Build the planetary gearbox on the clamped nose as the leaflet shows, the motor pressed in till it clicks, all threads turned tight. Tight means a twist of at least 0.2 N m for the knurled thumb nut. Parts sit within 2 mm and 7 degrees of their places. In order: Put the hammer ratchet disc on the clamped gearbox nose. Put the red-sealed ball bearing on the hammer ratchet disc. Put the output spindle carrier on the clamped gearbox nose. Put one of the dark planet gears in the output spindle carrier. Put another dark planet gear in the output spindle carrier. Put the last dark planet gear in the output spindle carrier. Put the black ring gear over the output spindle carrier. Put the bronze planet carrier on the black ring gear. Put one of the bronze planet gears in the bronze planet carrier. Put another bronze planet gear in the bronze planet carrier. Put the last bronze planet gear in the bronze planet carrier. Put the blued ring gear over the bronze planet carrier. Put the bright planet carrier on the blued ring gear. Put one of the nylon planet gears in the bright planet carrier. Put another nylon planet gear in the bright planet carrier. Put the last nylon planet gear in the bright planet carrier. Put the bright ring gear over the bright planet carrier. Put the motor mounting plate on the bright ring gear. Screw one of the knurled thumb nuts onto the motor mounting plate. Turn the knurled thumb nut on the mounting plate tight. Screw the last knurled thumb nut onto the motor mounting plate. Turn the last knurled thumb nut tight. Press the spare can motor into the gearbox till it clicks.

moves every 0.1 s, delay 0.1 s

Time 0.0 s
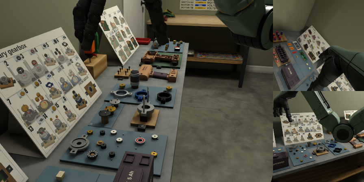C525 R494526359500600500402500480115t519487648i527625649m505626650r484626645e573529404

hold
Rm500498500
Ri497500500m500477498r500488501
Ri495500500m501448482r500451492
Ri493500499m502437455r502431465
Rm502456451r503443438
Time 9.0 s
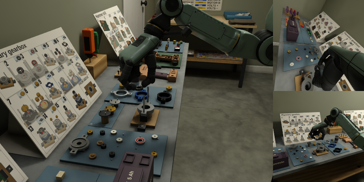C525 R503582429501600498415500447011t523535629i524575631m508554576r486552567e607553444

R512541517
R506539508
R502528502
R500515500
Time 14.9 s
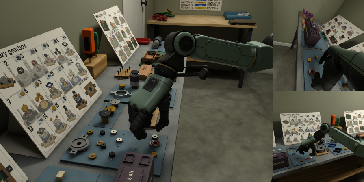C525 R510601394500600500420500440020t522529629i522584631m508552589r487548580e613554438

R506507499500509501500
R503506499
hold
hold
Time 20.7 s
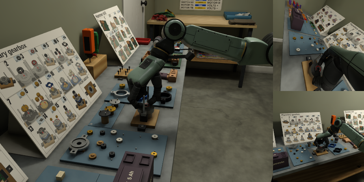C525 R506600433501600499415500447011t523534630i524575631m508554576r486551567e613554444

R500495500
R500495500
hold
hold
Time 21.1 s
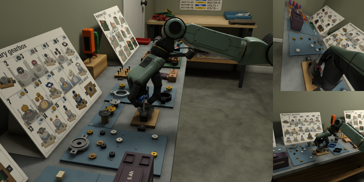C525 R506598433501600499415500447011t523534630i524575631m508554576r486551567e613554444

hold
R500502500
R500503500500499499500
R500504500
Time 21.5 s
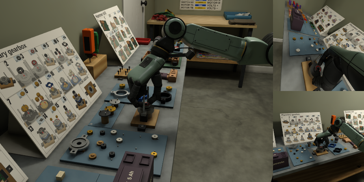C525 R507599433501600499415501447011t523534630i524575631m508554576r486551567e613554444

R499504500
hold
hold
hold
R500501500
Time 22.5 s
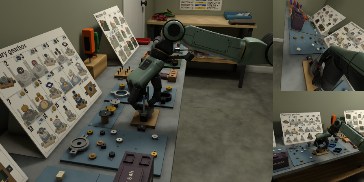C525 R506600433502600499416501446011t523534630i524575631m508554576r486551567e613554444

Rt500499500i500501500
hold
Rt500498500
Rt500498500i499502500m500500501r500500501
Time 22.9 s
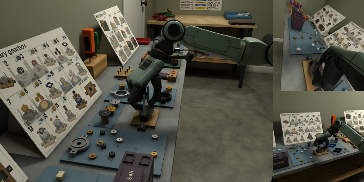C525 R506600433502600499416501446012t523533630i524575631m508554576r486551567e613554444

Rt500496500i499505500
Ri499506500
Rt500499500i500505500
hold
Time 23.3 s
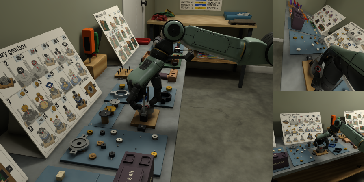C525 R506600433502600499416501446019t523529630i523580631m508554577r486551568e613554444

hold
hold
R500483500t500497500i499506500m500499505r500498505
R497465499501501500500t500494499i499510499m500498509r500497508
R485459497501503500500t500493499i499507499m500499509r500498508
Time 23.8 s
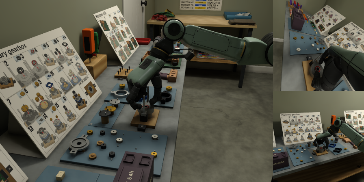C525 R506595433501600499415501447022t523528629i523586631m508553580r487550571e611554444

R472465494500505500500t499496500i499502500m500500506r500499506
R459485492500506500500m500500504
R452506490500507500500r500500502
R451520490500508501500
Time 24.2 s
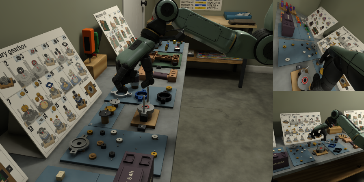C525 R495584431501600500412501452029t522523629i522590630m508552588r487548579e601551444

R455526491500508501500
R466525493501506502500
R477521495501504502500
R488513498500502502500
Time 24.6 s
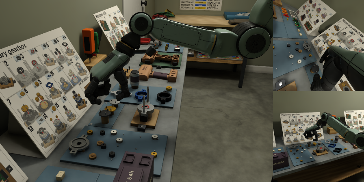C525 R475595427502600500407502462029t522523629i522590631m508552589r487548579e585545442

hold
hold
hold
R501507500
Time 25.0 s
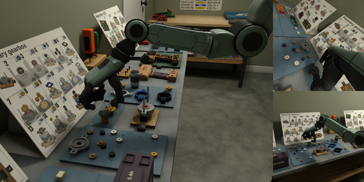C525 R473597426500600500407500463029t522523629i522590631m508552589r487548579e585545442

R501513501500501500500
R501514501
R500510500
R500505500
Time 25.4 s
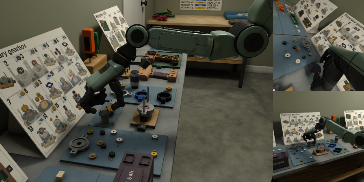C525 R473602427500600500407500464029t522523629i522590631m508552589r487548579e585546442

hold
hold
Rt500503500i500497500
Rt501504500i501495500
Ri501495500
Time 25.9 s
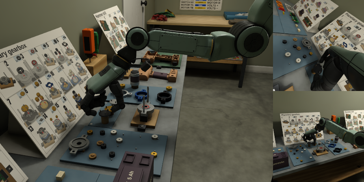C525 R473603427500600500407500464026t522524629i522588631m508552589r487548579e585546442

Rt500504500i500495500
Ri500495500
Rt500503500i501495500
Rt500503499i501495500
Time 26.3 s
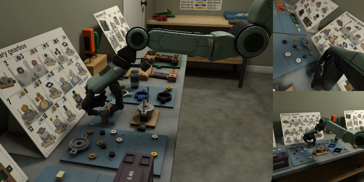C525 R473603427500600500407500464019t522529629i523581631m508552589r487548579e585546442

Rt500499499i500499499
Rt500502498i500497498m500500499r500500499
Rt501503498m500500497r500500497
R500495500t501505499i501495499m500500496r500500496
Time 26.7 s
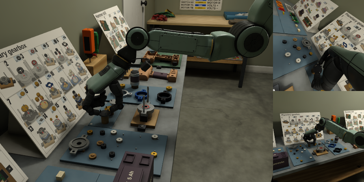C525 R473603427500600500407500464018t522529629i523580630m508552589r487548579e585546442

R500486500m500500496
R500480500t500505498i501492497m500500496r500500497
R500478500t500507498i501491497m500500496r500500497
R500483500
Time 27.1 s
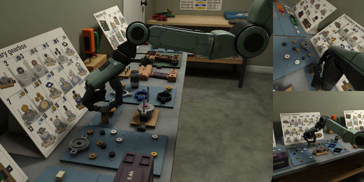C525 R473597427500600500407500464017t523530629i523580631m508552583r487549574e585546442

Rt500508497i502490496m500500497r500501497
hold
R500500500t500509496i502489495m500501497r500501497
hold
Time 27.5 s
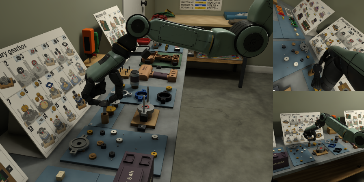C525 R473594427500600500407500464017t523530630i523580631m508552580r487550571e585545442

R508497501t500510496m500501497r500501498
R522493505
R535490508500500501500r500502498
R544491509
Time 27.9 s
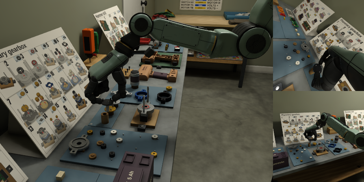C525 R479592428500600500407500464018t522530630i523580631m508554576r486551568e593549443

R548494510
R548497510500500500500
R541501509
R531505506
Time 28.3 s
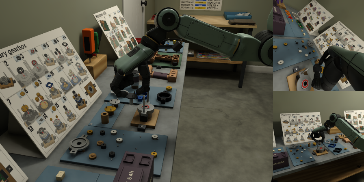C525 R500589432498600500407498465018t522530630i523580631m508554576r486552567e612554443

R519506504
R508504502
hold
hold
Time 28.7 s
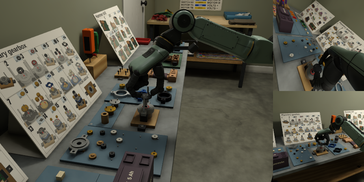C525 R507591433498600500407498464018t522530630i523580631m508554576r486552567e617555443

R500501500
R501503500
R500504500
R500504500
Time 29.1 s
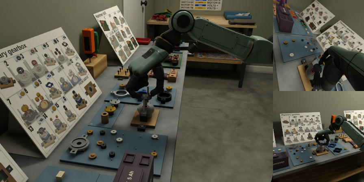C525 R507592433499600500407499464018t522530630i523580631m508554576r486552567e617555443

R500503500
hold
hold
hold
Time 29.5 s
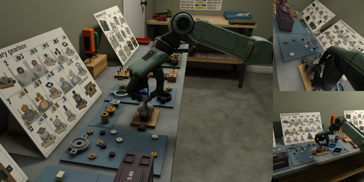C525 R506593433499600500407499464018t522530630i523580631m508554576r486552567e617555443

R500506500
R500513500
R500515500
R500513500
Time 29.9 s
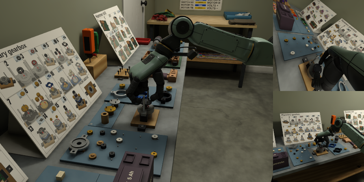C525 R506597433499600500407499464018t522530630i523580631m508554576r486552567e618555443

R500508500
hold
hold
Rt500508497i501491496
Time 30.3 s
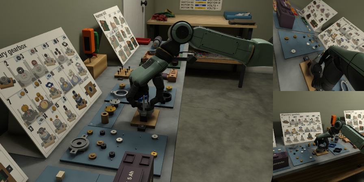C525 R507599433499600500407499464018t522530630i523580631m508554576r486552567e619555443

Rt500503499i501497499
Rt500499500i500501500
hold
Rt500498500i500501500
Rt500497500i499504500m500499504r500498504
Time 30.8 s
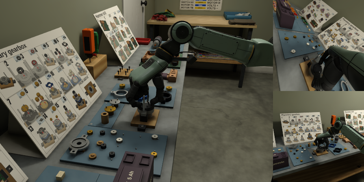C525 R506599433499600500407499464019t522529630i523581631m508554576r486552567e619555443

Rt500497499i499505499m500500507r500498506
Rt500499499m500500507r500499506
Rm500500507r500499507
Rm500499506r500499506
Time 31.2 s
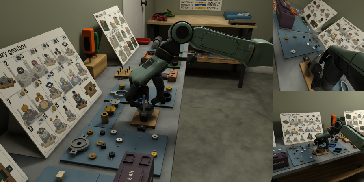C525 R506599433499600500407499464024t522526629i522586630m508553584r487550574e619555443

Rr500499505
Rm500500502
Rm500500501
hold
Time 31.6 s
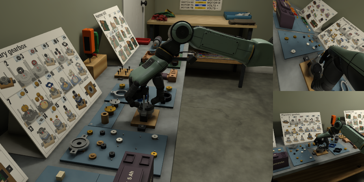C525 R506599433499600500407499464023t522527629i522586630m508552589r487549580e619555443

Rm500500501
R500497500t500502500i500498500
R500483499t500505500i501495500
R498468496
R493464484499498500500i501495500
R487469471499497500500t500502500i500495500
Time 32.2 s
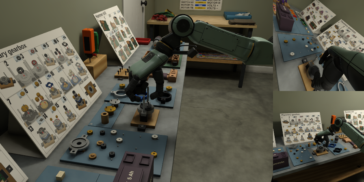C525 R506590432498600500407498464017t522531629i523581630m508552590r487549580e615555443

R481483460500496501500
R479498454500495501500t500502500
R479509453499494501500t500503500i500499500
R479514453498494501500t500501500
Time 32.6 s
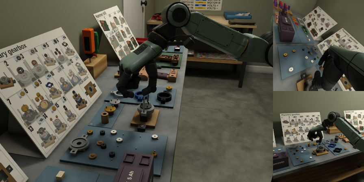C525 R497585414497600500409497458012t522533629i523577630m508552590r487549580e605553439

R480518455498495501500t500501499i500497499m500500499r500500499
R480521456499495502500t500501500i500499500m499500500r500499500
R481525457499495502500t500501500i500499500m499500500
R482526460499496502500i500501500m500500501r500500501
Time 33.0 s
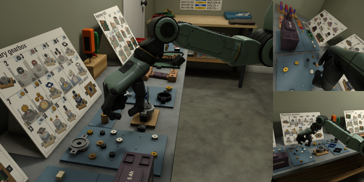C525 R488593394496600498413496451010t522535628i524575630m508552589r487548579e595549433

R486524469499497502500t500501500i500501500
R491520479498498501500
R495512489
hold
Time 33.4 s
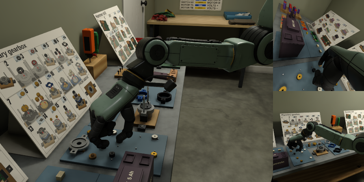C525 R483602382496600497415495447009t522536629i524576630m508552590r487548580e590547430

R500500501500500501500
hold
R500501500
R500507500
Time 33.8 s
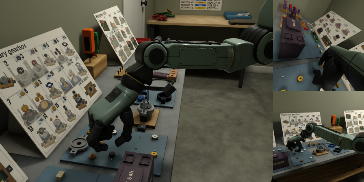C525 R482603382495600497415494447009t522536629i524576630m508552590r487548580e590547430

R499512501
R500513501
R500510501
hold
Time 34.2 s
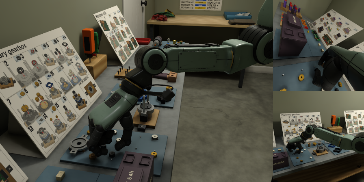C525 R482607382495600497415494447009t522536629i524576630m508552590r487548580e590547430

R500501500
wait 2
Rt500503500i500497500
Rt500505500i500496500
Rt500504500i501495500
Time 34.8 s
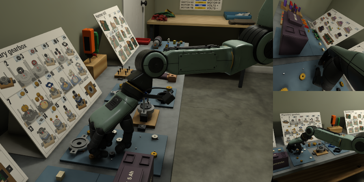C525 R482608382495600497415494447007t522538629i524575630m508552590r487548580e590547430

Ri501495500
Rt500501500i501495500
Rt500502500i500495500
Rt500503500i500495500
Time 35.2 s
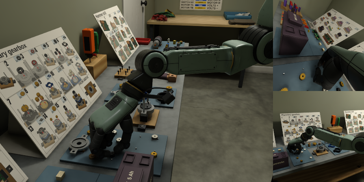C525 R482608382495600497415494447000t522541629i525569630m508552590r487548580e590547430

Rt500499500i499500500
Rt500502498i500498498m500500498r500500498
Rt501504497i501496497m500499496r500500496
R500495500t501505498i501495498
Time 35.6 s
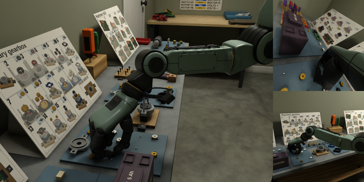C525 R482608382495600497415494447000t522541629i525568630m508552589r487549579e590547430

R500486500m500500496r500500496
R500484500m500500496r500500497
R500491500m500500496r500500497
Rm500500496r500501497
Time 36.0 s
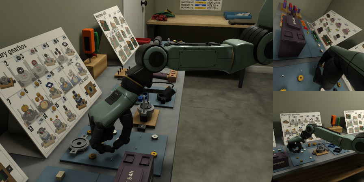C525 R482603382495600497415494447000t523541629i525567631m508552583r487549574e590547430

hold
Rm500500496r500501497
R503493506500499500500
R508480517m500501497r500501497
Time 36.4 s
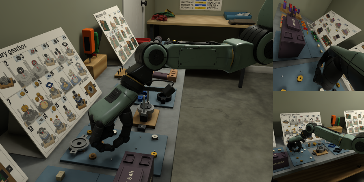C525 R482603382495600497416494447000t523541629i525567631m508552579r487550571e591547430

R514472529500498500500
R519472538499496500500
R521475543499496499500m500501499r500501499
R522477545500496499500
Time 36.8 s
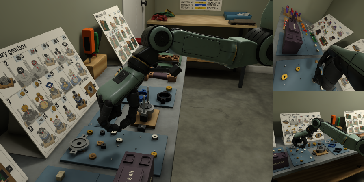C525 R489591396494600496418493443000t523541629i525567631m508553577r487551568e599551437

R522480546501496499500
R523483547500496499500
R524487548500496499500
R524491550500496499500
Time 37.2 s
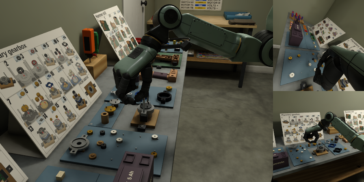C525 R499583416494600495421492439000t523541629i525567631m508554576r487551568e606553443

R522503546500496498500
R518520537501496498500
R512529524
R505529510
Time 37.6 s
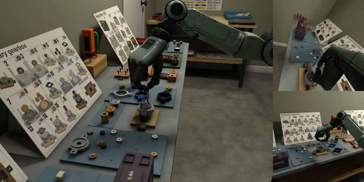C525 R508587434495600495425493435000t523541629i525567631m508554576r487551568e612554446

R501520502
R500509500
R500502500500500500500
hold
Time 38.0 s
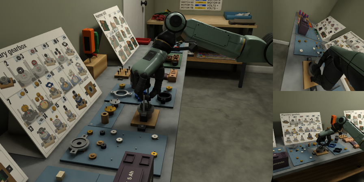C525 R509594435496600495425494434000t523541629i525567631m508554576r487551568e613554446

hold
R500483500
R499468496
R493468481500497500500
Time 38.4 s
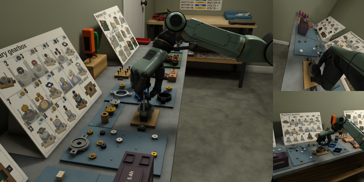C525 R509589435496600495425494434000t523541629i525567631m508554576r487551568e612554446

R487478465500494500500
R483492456501493500500
R482506453500493500500
R483518455500493500500
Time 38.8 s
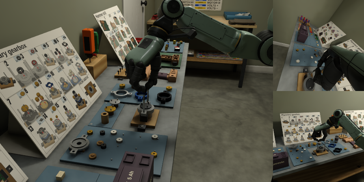C525 R503582419496600496431494428000t523541629i525567631m508554576r487551568e603552443

R485527460500493500500
R488536467499495501500
R491541475499496501500
R496539486
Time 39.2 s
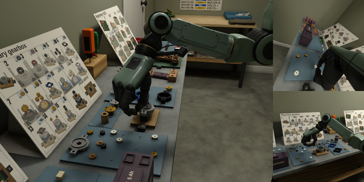C525 R496595403497600496437495422000t523541629i525567631m508554576r487551568e597550439

R498532494
R500518499
R500506500
hold
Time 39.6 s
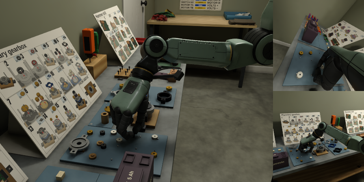C525 R495606400497600496438495421000t523541629i525567631m508554576r487551568e597550439

hold
R500502501
R500504501
R500503500
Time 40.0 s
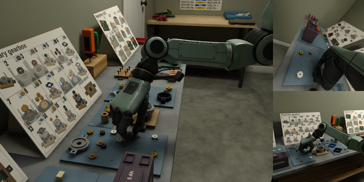C525 R495607400497600496438494421000t523541629i525567631m508554576r487551568e597550439

hold
hold
hold
Rt500503499i500498499
Rt500499500i500499500
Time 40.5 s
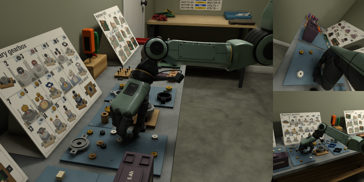C525 R495607400497600495438494421000t523541629i525567631m508554576r487551568e597550439

Ri500501500
Rt500499500
Rt500498500i500503500m500500501r500499501
Rt500496500i499507500m500499507r500498506
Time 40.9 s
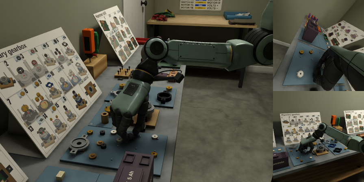C525 R495607400497600495438494421002t522540629i525569631m508554576r487551568e597550439

Rt500495500i499508500m500498509r500497508
Rt500497500m500499509r500498508
Rt500499500m500500506r500499506
Rm500501504
